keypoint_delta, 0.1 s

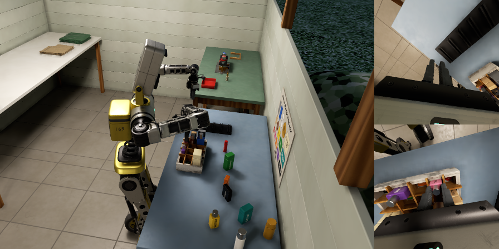R 48 1102 1547, 0 100 0, 15 0 99, 24. L 83 994 1896, 0 100 0, 36 -1 -93, 13. Base. Camera 1189, 2 54 84, 100 -5 0

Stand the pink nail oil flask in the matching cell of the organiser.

R501496500499500492501500506 B500500500
